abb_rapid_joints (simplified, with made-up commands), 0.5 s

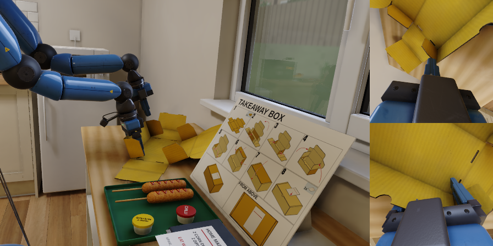R joints -19 25 58 -6 -70 15, 608 -59 19, 25 -2 -97, 8 -100 4, 94. L joints -11 31 65 -5 -75 -76, 690 112 116, 37 1 -93, -93 -3 -37, 0. Torso joints 756. Base. Camera 373 -1097 417, 37 89 -26, 93 -36 7
T_ROB_R: MoveAbsJ [-18.8,25.1,58.5,-6.0,-70.3,15.4], v10, fine, tool0;
T_ROB_R: g_MoveTo 93.8;
T_ROB_L: MoveAbsJ [-11.4,31.0,64.8,-5.0,-74.7,-76.1], v10, fine, tool0;
T_ROB_L: g_MoveTo 0.0;
Set_torso [756.4];
Set_base [0.0,0.0,0.0];

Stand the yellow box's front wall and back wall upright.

T_ROB_R: MoveAbsJ [-17.0,29.2,53.4,-1.2,-74.3,-13.2], v50, fine, tool0;
T_ROB_R: g_MoveTo 88.7;
T_ROB_L: MoveAbsJ [-11.4,31.2,64.4,-5.0,-74.4,-76.1], v10, fine, tool0;
Set_base [0.1,-0.1,0.0];
